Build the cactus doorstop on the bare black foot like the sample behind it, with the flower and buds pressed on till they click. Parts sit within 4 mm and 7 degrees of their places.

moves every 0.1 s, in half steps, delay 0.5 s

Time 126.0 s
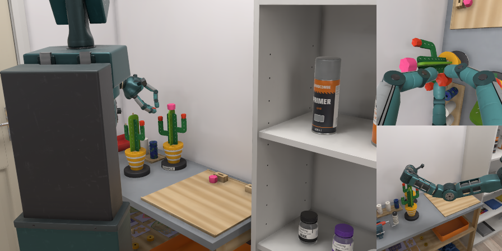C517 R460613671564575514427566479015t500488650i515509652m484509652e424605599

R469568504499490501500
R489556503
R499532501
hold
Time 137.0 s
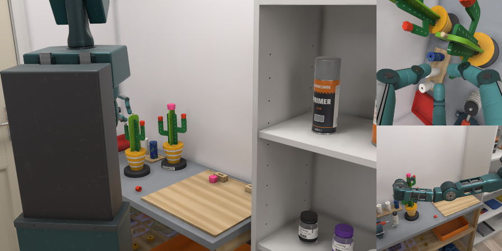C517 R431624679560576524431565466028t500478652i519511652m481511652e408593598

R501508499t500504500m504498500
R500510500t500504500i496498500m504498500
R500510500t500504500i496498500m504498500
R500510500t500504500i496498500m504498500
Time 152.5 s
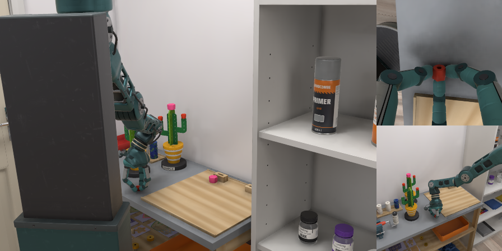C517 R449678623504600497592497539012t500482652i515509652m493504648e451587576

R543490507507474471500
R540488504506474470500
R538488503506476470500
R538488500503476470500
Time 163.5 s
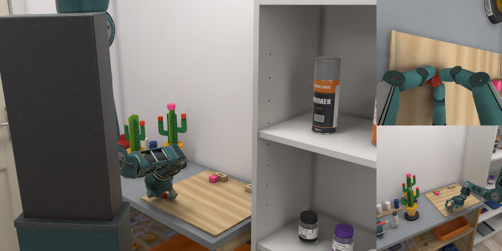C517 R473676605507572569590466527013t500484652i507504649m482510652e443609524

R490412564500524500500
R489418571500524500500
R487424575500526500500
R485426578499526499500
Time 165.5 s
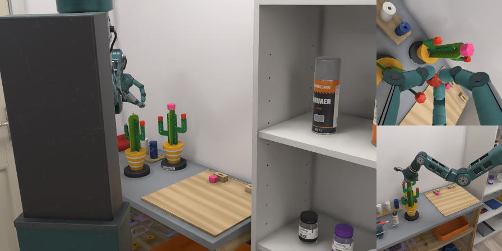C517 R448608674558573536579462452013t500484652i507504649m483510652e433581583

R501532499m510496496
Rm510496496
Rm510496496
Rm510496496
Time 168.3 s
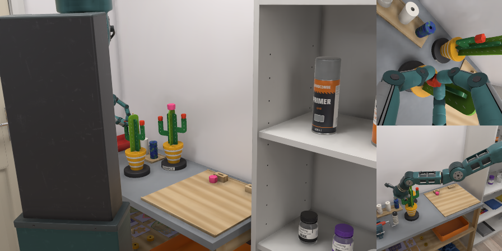C517 R432630680563573526569463437010t500484652i504503647m484509651e423569590

R501502499m514495494
R501502499m514495494
Rm514495494
Rm514495493
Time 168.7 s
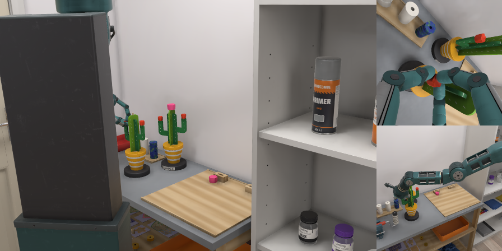C517 R432630679563573526569463437010t500484652i504502647m484509651e423569590

Rm514495493
Rm514495493
Rt500509496m513495494
Rt500504499i499499500m506498498
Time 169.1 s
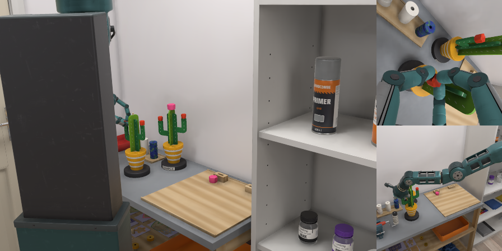C517 R432629680563573526568463437010t500484652i504502647m484509652e423569590

Rt500499500i501500500m499500500
hold
Rt500499499i502501500m499501500
Rt500498500i503502501m498501500
Rt500496500i504502501m497502500
Ri504502501
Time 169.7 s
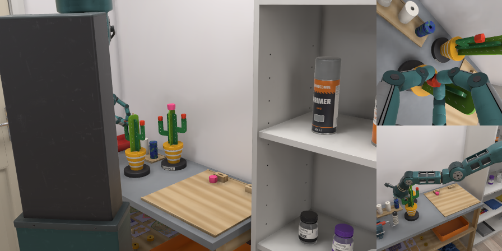C517 R432629679563573526568463437010t500484652i504502647m484509652e423569590

R500500500m499500500
Ri502501500m502499500
hold
Ri500500499
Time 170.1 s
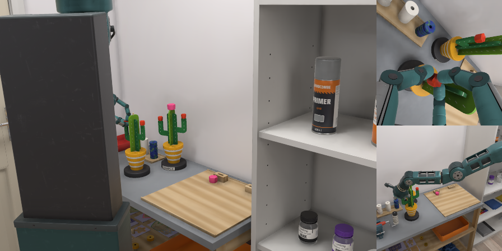C517 R432629679563573525568463437014t500481652i506503647m482511652e423569590

Ri503502501
Ri505503503m499500500
Rt500499500i506504504
hold
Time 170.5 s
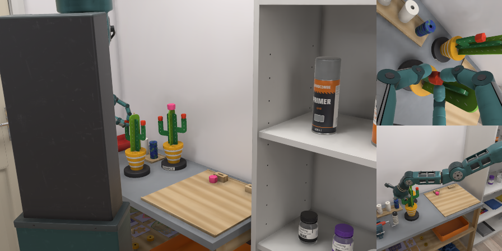C517 R432630679563573525568463437021t500478652i509505647m480512652e423569590

R500492500i504502502
R500482500i504502501
R497476497i503502501
R494476495
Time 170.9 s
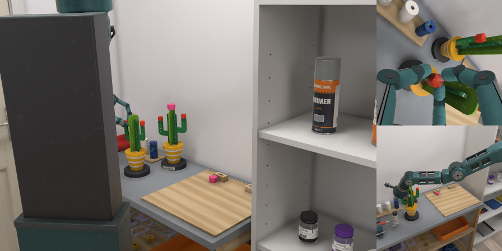C517 R432630679563573525568463437021t500478652i512507648m482511652e423569590

R494482495
Ri501501501
hold
hold
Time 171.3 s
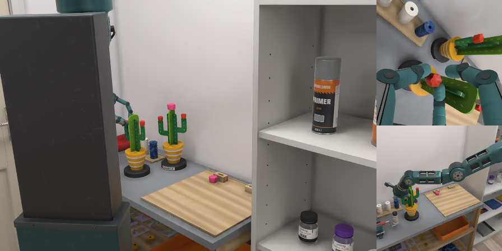C517 R432628679563573525569463437026t500477652i517510651m481511652e423570590

Rt500501500i499500500
Rt500505500i496497500m503498500
hold
Rt500505500i496497500m504498500
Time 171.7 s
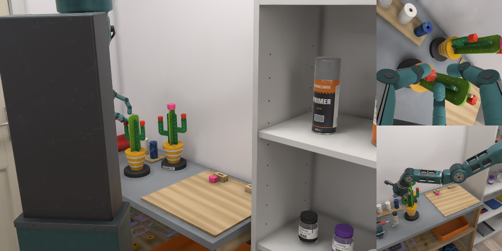C517 R431624679563573525569463437028t500477652i519511652m481511652e422571589

Rt500505500i495497500m504498500
Rt500505500m504498500
Rt500505500i495497500m504498500
Rt500505500i495497500m504498500
Rt500505500i495497500m504498500
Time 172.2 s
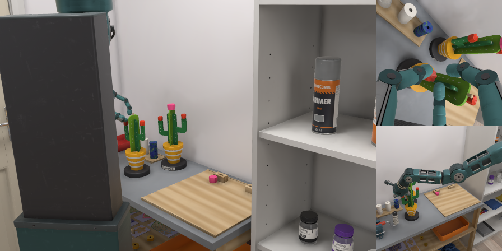C517 R431624679563573525568463437023t500481653i517510653m482510652e422571589

Rt500505500i495497500m504498500
Rt500505500i495497500m504498500
Rt500505500m504498500
Ri496498499m504498500
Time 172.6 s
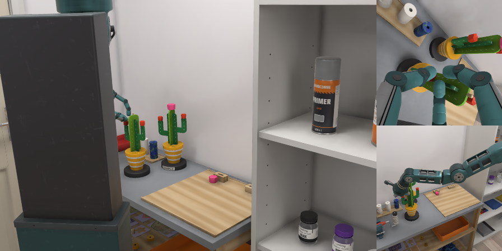C517 R431624679563573525568463437012t500487653i512507653m487508652e422571589

Rm505497500
Rt500505497i493496496m504497497
Rt500506497m505497497
R500502500m504498497
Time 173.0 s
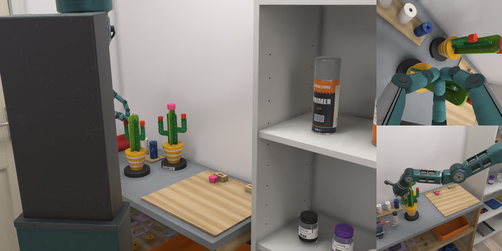C517 R431624679563573525568463437002t500492653i507504653m491505652e422571589

R500506500t500506497i492496496m505497497
R500510500
R500512500
R501512499i493496496
R503514497t500505497
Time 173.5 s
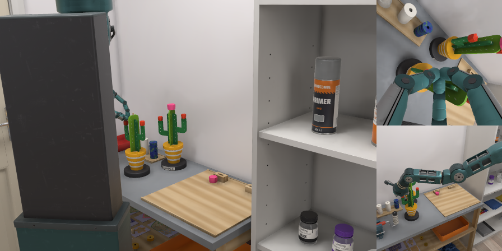C517 R431624679563573525568463437000t500493654i507504654m492504653e422571589

R504518496t500505497i492496495m506496496
R504520496t500510494i486492491m512493492
R505524494t500515492i481489487m517490489
R505528491
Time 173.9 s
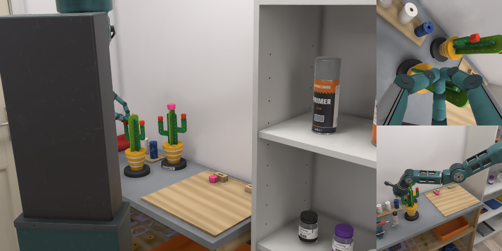C517 R431626679563573526568463437000t500494653i507504654m492504653e422571589

hold
hold
Ri481489487
hold
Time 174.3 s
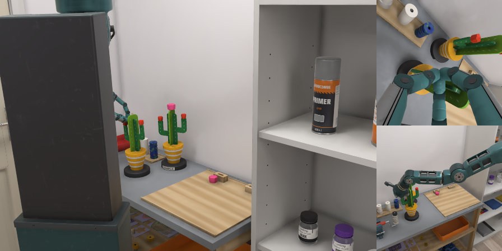C517 R431626679563573527569464437000t500494652i506504653m493504652e422571589

hold
R500514494
R498508496
R497502497t500512493i484491489m514492491
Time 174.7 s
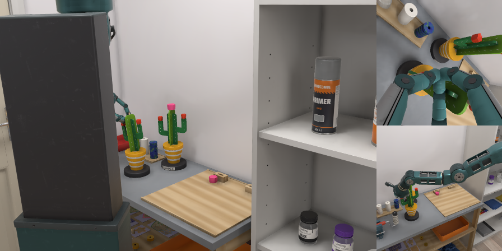C517 R432628679563573527569464437000t500495652i506504653m493504652e423572589

R496496499t500505497i492496496m505497497
R494492500t500503498i494497497m503498498
R494488500
R497484500
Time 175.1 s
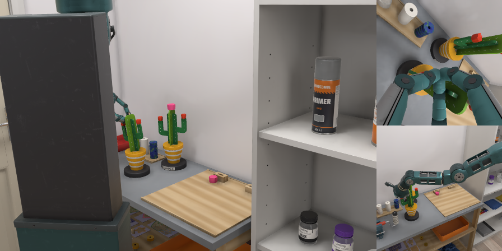C517 R432627679563573527568464437000t500494652i506504653m493504652e423572589

R500484500i495497497
R500490500
hold
hold
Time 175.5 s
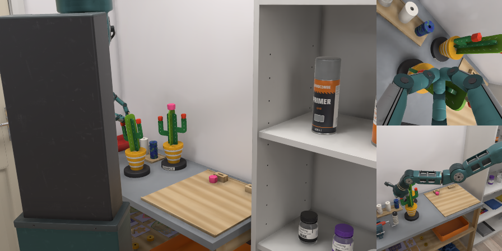C517 R431626679563573525568463437000t500493653i507504654m493504652e422571589

R500500500t500504498
hold
hold
hold
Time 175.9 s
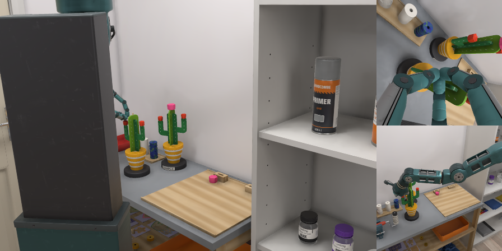C517 R431624679563573525569463437000t500493653i507504654m493504652e422571589

Rt500503498i495497497m503498498
Rt500497499i501501498m498501499
Rt500486499i512507499m489506500
Rt500480500i519511500m484509501
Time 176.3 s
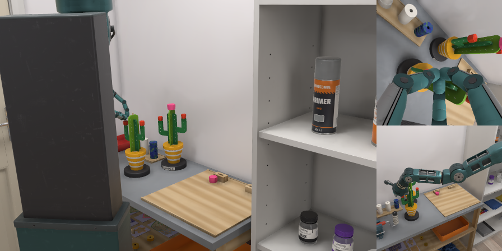C517 R431624679563573525568463437000t500493653i507504654m493504652e422571589

Rt500481500m485509501
Rt500489500
Rt500497500i504502500
Rm499501500
Ri499500499
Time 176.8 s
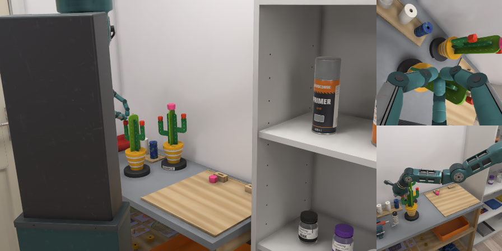C517 R431624679563573525568463437011t500485652i511507652m488507652e422571589

hold
hold
R504508501503502500500t500501500i499499500
R507516501507504498500
R507524498507504498500
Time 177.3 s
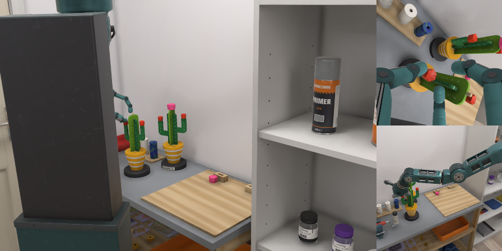C517 R431624679563573525568463437040t500472652i525514652m476514653e422571589

R504524498
R501516499501502501500
hold
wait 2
Rt500512501m508496501
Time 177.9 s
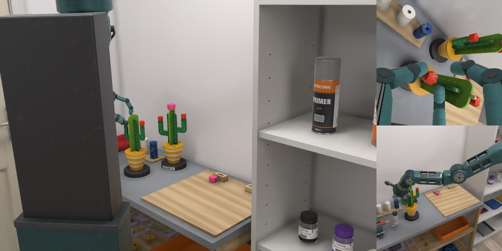C517 R432627679564572527567465435039t500472652i524514652m476514653e422572588

Rt500519496m516490493
Rt500520494m517490492
Rt500522490m516491491
Rt500522490m516491491
Rt500520491
